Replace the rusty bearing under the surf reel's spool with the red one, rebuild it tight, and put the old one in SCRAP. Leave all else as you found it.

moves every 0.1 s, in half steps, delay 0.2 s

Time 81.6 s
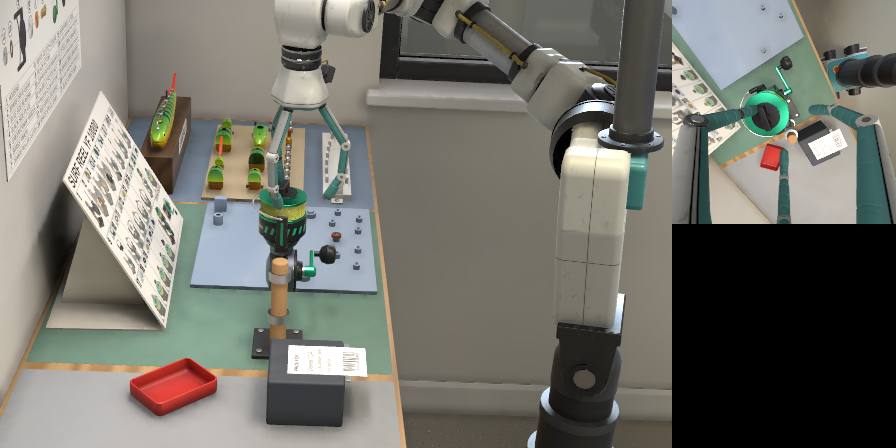C525 R495675649500600500552500414088t500448700i543524699m457525699e546610724

R509498460t500502499
R497498464t500504499
R490498471
R486498476t500505500
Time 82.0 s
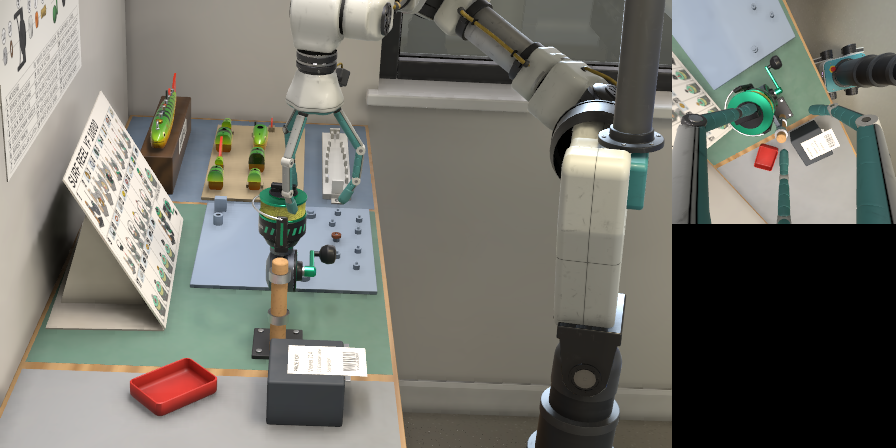C525 R498675644500600500551500414089t500446699i543524699m457525699e544608721

R482498478
R479498480t500507500
R480498482
Rt500507500
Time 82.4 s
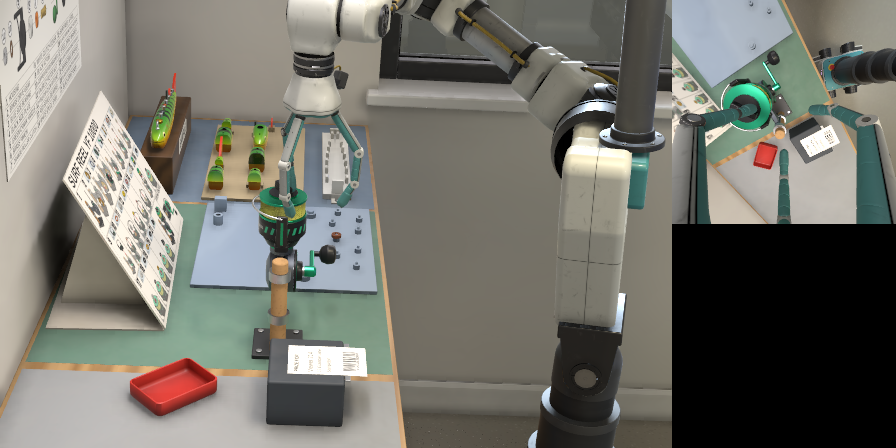C525 R497675642501600501550500413089t500447699i543524699m457525699e542608719

Rt500507500
Rt500508500
hold
Rt500508500
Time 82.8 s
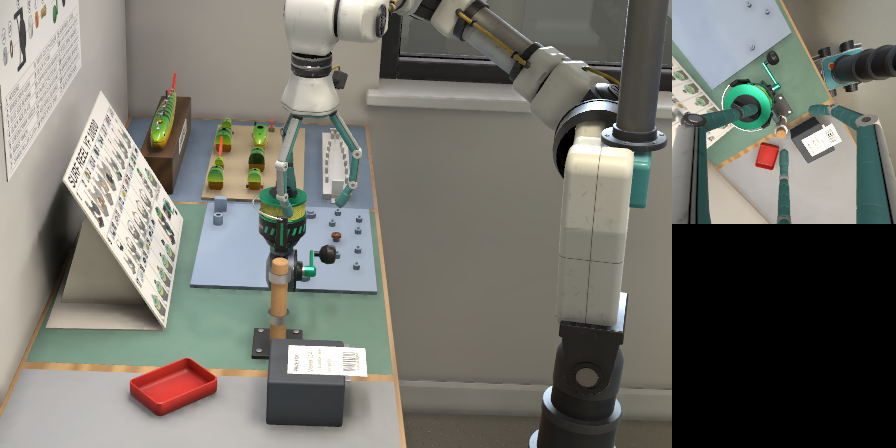C525 R497675642501600501548500412088t500448699i543524699m457525699e542608717

Rt500509500
R494496485
R503494489
R510486497t500510500
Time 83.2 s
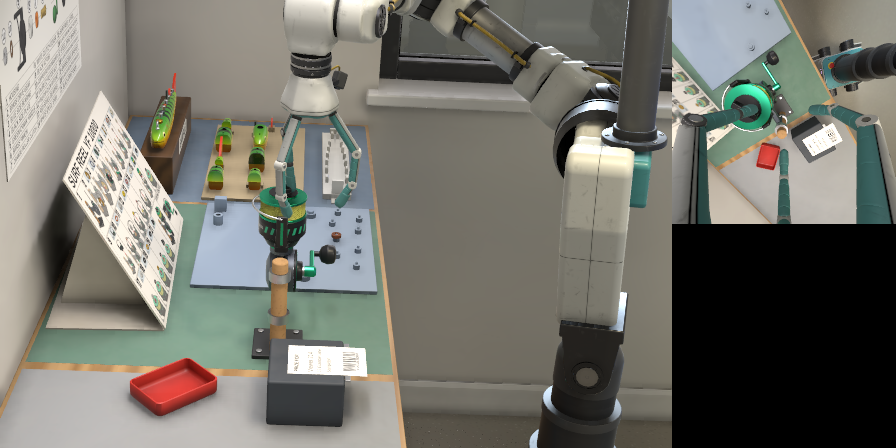C525 R497675642501600501547501412088t500448699i543524699m457525699e541608717

R515474502
R514462503t500510500
R513454506i498499500m502499500e524482516
R511450526t500504500i493496500m507496500
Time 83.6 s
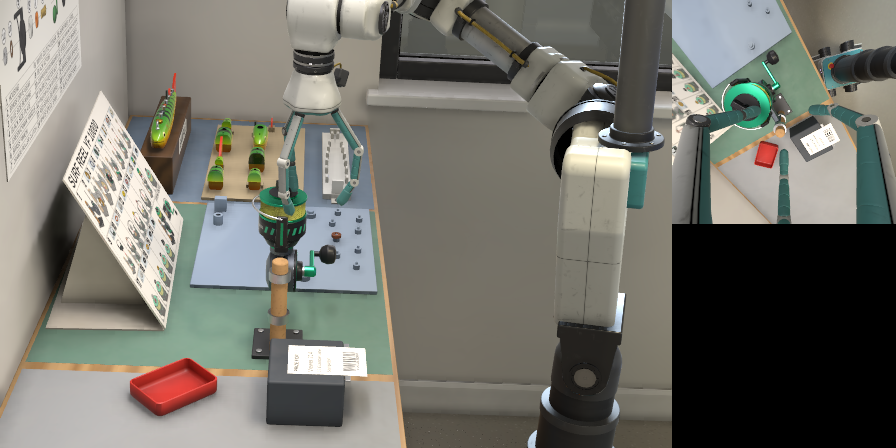C525 R498671641500600500550500414082t500458700i543524699m457525699e543607719

R511450549t500507500i489494500m510494500
R514466587t500512500i490494500m510494500
R517484615t500512500i490494500m510494500
R521508637t500512500i490494500m510494500e579538593
